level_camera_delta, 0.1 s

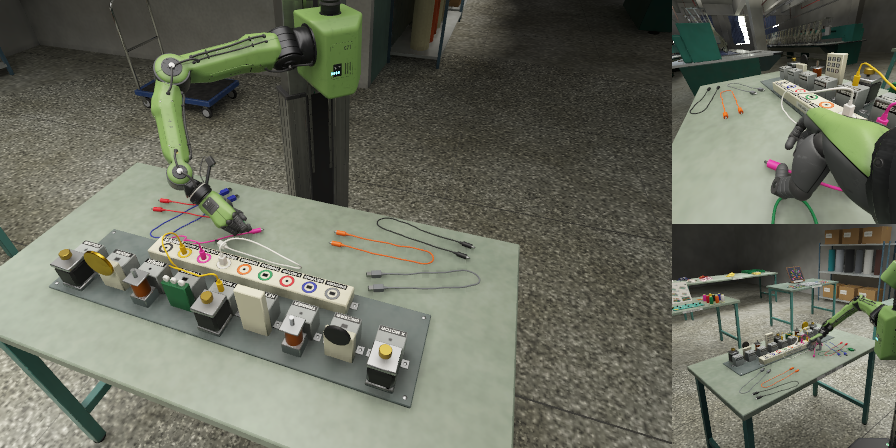R -254 760 873, 56 79 25, 46 -4 -89, 13, tips 17 27 107, 17 67 107, 6 43 75, -10 41 66. Base. Camera 796, -1 66 75, 100 1 0

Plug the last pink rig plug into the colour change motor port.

R508509502502511495501t500500500i500500500m500500499r500500500 B500500500
